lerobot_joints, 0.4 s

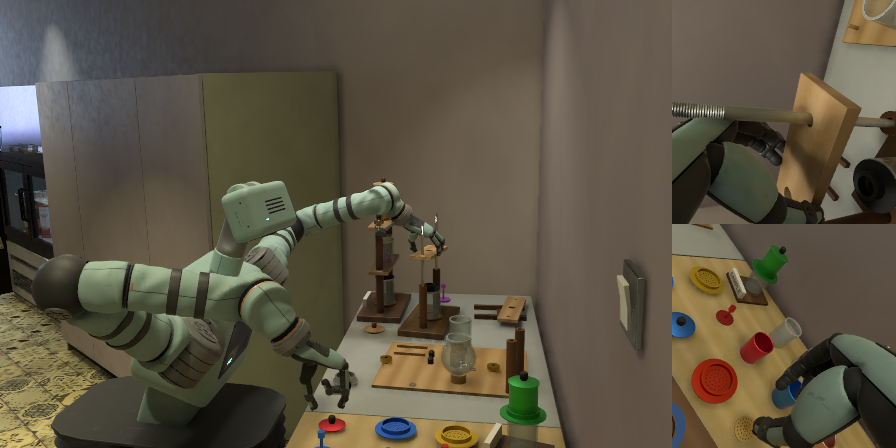R joints 70 142 -42 134 139 -49 20, 418 -342 199, 0 2 -100, 97 26 0, 19, tips 13 18 104, 13 61 105, 5 37 62. L joints 143 123 -105 104 99 -79 14, 508 571 228, 10 49 -87, -99 17 -2, 51, tips 14 -8 105, 18 -73 105, 4 -70 106. Torso joints 93. Base. Camera 649 -1364 697, -20 96 -20, 98 20 -3
{"right_j1.pos": 69.8, "right_j2.pos": 142.4, "right_j3.pos": -42.2, "right_j4.pos": 133.7, "right_j5.pos": 139.2, "right_j6.pos": -48.6, "right_j7.pos": 20.3, "right_grip.pos": 23, "right_thumb_x.pos": 12.6, "right_thumb_y.pos": 17.7, "right_thumb_z.pos": 104.0, "right_index_x.pos": 13.2, "right_index_y.pos": 60.8, "right_index_z.pos": 105.3, "right_middle_x.pos": 4.8, "right_middle_y.pos": 37.0, "right_middle_z.pos": 61.7, "left_j1.pos": 142.7, "left_j2.pos": 123.4, "left_j3.pos": -104.8, "left_j4.pos": 104.2, "left_j5.pos": 98.9, "left_j6.pos": -78.9, "left_j7.pos": 13.9, "left_grip.pos": 63, "left_thumb_x.pos": 14.1, "left_thumb_y.pos": -8.2, "left_thumb_z.pos": 104.7, "left_index_x.pos": 18.2, "left_index_y.pos": -72.7, "left_index_z.pos": 105.2, "left_middle_x.pos": 3.6, "left_middle_y.pos": -70.2, "left_middle_z.pos": 105.6, "t1.pos": 92.7, "forward.pos": 0.0, "left.pos": 0.0, "turn_left.pos": 0.0}

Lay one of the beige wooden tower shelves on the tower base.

{"right_j1.pos": 69.8, "right_j2.pos": 142.4, "right_j3.pos": -42.1, "right_j4.pos": 133.5, "right_j5.pos": 139.3, "right_j6.pos": -48.7, "right_j7.pos": 20.3, "right_grip.pos": 23, "right_thumb_x.pos": 12.8, "right_thumb_y.pos": 18.1, "right_thumb_z.pos": 104.1, "right_index_x.pos": 13.1, "right_index_y.pos": 60.6, "right_index_z.pos": 105.3, "right_middle_x.pos": 4.8, "right_middle_y.pos": 37.1, "right_middle_z.pos": 62.0, "left_j1.pos": 136.9, "left_j2.pos": 125.5, "left_j3.pos": -110.6, "left_j4.pos": 109.4, "left_j5.pos": 88.4, "left_j6.pos": -67.0, "left_j7.pos": 15.9, "left_grip.pos": 45, "left_thumb_x.pos": 14.8, "left_thumb_y.pos": -34.0, "left_thumb_z.pos": 100.3, "left_index_x.pos": 16.9, "left_index_y.pos": -53.4, "left_index_z.pos": 103.1, "left_middle_x.pos": 3.7, "left_middle_y.pos": -62.8, "left_middle_z.pos": 103.6, "t1.pos": 92.1, "forward.pos": -0.1, "left.pos": 0.0, "turn_left.pos": 0.0}
